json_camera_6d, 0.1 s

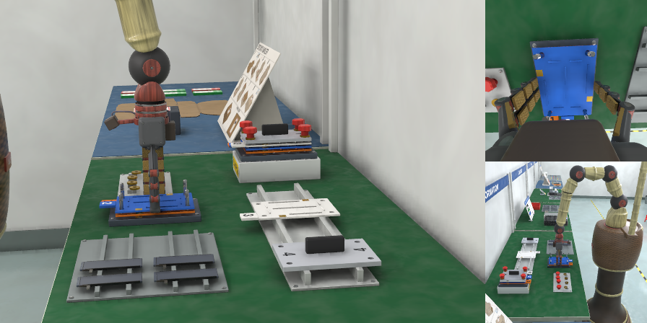R -181 80 1668, 1 97 22, 12 22 -97, 115. Base. Camera 1277, -2 -97 -22
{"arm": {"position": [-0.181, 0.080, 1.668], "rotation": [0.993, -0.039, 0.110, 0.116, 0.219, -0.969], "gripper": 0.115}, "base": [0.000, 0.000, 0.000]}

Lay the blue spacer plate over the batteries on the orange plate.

{"arm": {"position": [-0.182, 0.082, 1.668], "rotation": [0.993, -0.039, 0.110, 0.116, 0.218, -0.969], "gripper": 0.126}, "base": [0.000, 0.000, 0.000]}
